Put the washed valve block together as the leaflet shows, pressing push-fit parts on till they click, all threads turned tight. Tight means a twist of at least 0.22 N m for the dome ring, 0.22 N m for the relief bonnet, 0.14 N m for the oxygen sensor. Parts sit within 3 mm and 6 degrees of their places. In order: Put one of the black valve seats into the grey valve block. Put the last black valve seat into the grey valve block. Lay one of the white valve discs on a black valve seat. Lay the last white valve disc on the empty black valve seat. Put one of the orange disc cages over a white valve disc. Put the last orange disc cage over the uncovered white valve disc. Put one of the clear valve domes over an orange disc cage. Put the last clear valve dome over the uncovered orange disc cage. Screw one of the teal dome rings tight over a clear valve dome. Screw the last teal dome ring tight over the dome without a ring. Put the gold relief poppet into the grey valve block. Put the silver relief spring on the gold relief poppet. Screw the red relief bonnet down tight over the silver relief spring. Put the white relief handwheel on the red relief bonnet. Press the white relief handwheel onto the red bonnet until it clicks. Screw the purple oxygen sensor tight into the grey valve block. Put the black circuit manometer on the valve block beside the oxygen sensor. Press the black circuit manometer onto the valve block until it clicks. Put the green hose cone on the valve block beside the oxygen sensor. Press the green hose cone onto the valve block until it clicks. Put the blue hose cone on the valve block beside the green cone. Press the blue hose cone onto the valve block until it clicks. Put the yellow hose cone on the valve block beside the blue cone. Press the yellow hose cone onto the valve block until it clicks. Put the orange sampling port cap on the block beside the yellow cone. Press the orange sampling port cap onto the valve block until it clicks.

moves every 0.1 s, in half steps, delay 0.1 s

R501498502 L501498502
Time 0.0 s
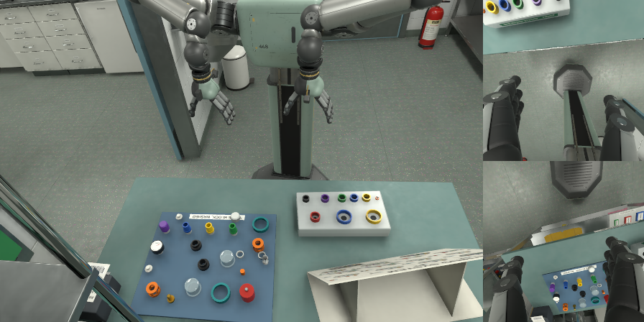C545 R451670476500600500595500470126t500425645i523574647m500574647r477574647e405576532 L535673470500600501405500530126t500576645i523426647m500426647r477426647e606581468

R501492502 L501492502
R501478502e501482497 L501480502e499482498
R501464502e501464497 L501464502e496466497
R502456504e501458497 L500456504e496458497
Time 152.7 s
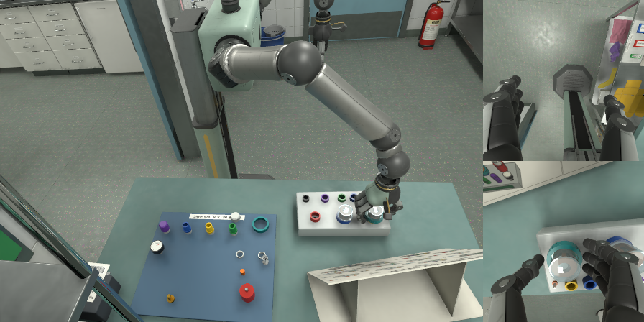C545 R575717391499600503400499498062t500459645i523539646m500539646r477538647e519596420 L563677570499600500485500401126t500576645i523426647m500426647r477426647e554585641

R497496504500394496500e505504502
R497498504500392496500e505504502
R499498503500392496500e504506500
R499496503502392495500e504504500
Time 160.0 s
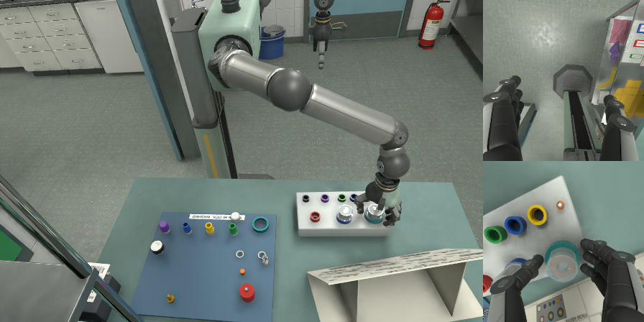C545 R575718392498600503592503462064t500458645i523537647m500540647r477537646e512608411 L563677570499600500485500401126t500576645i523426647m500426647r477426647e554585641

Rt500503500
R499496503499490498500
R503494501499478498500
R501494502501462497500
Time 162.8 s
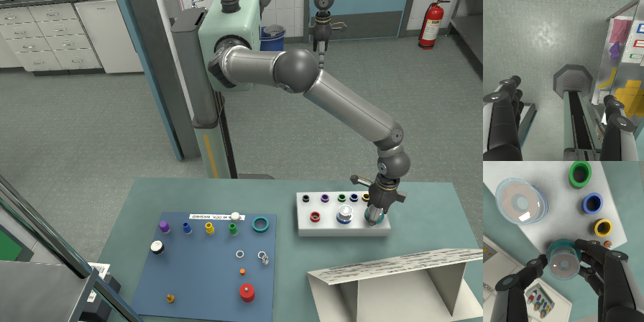C545 R575717392499600503551498586049t500467645i523526647m500533647r477523646e517599417 L563677570499600500485500401126t500576645i523426647m500426647r477426647e554585641

R499498503499554503500
R499498503499562503500
R499498503499566503500
R499498503499566503500
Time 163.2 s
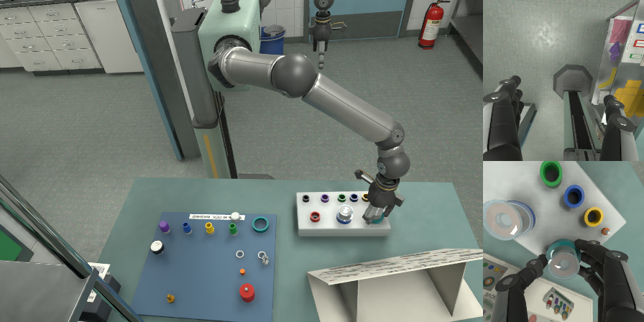C545 R575717391499600503575499566049t500467645i523526647m500533646r477523646e515601415 L563677570499600500485500401126t500576645i523426647m500426647r477426647e554585641

R501498502499568503500
R502498504499568503500
R502498504499562503500
R502498504499556503500r500492498
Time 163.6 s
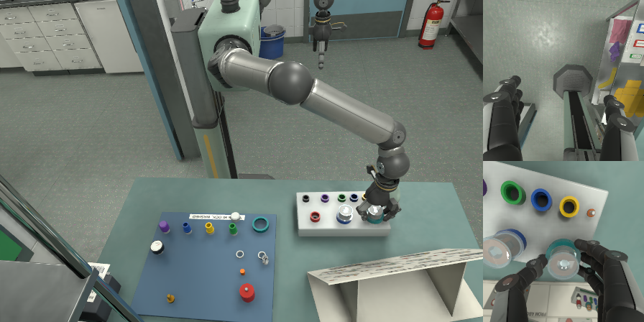C545 R575717391499600504598500522049t500466645i523525647m500533646r477522646e513605413 L563677570499600500485500401126t500576645i523426647m500426647r477426647e554585641

R502498504499550503500
R502498504499542503500
R502496504499536503500
R502498504501530502500
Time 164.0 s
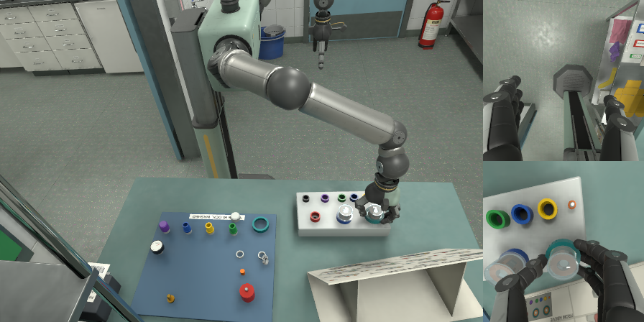C545 R575717391499600503598502479049t500466645i523525646m500533646r477522646e512607411 L563677570499600500485500401126t500576645i523426647m500426647r477426647e554585641

R502498504500520500500
hold
hold
R504498503501506502500
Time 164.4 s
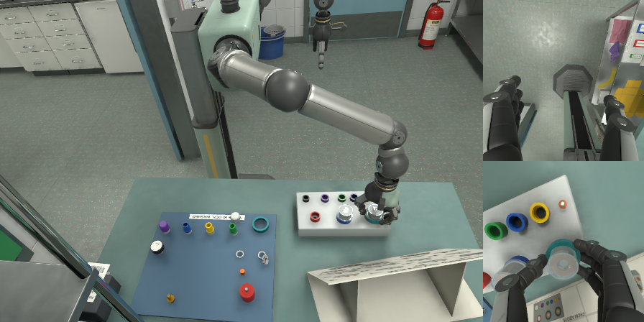C545 R575717392499600503594502466049t500466645i523524646m500533646r477523646e511608411 L563677570499600500485500401126t500576645i523426647m500426647r477426647e554585641

R504498503500512500500
R504498503498514501500
R504498503500512500500
R503498501500510500500i500492498
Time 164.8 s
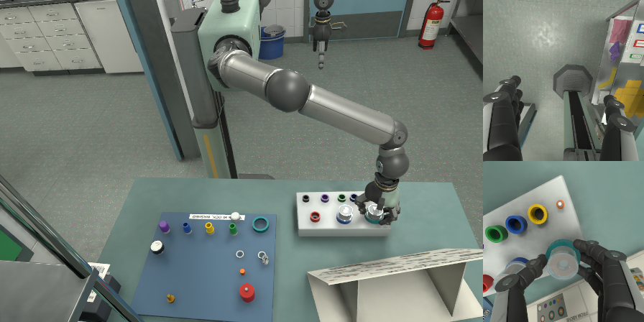C545 R575717392499600503592502461049t500466645i523524646m500533646r477523646e512608411 L563677570499600500485500401126t500576645i523426647m500426647r477426647e554585641

hold
hold
R499498503500500500500
hold
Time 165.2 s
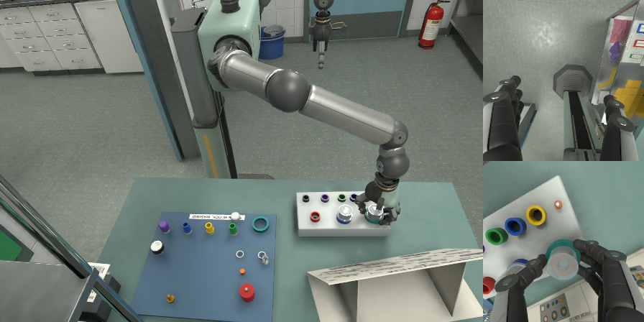C545 R575717392499600503591503458049t500466645i523523646m500533646r477523646e512608411 L563677571499600500485500401126t500576645i523426647m500426647r477426647e554585641

hold
hold
R499498503500500500500
hold
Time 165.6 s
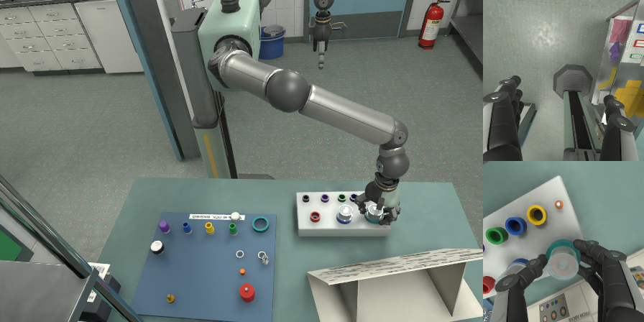C545 R575717392499600503591503459049t500466645i523524646m500533646r477523646e512608411 L563677570499600500485500401126t500576645i523426647m500426647r477426647e554585641

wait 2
Rt500523494m500488498
Rt500511498i500496499m500494499r500496499
Rt500499500i500500501m500499500r500500501
Ri500501500m500501500r500501500
hold
R497498504t500500499i500501500m500501500r500501500
Rt500499500i500502500m500502500r500502500
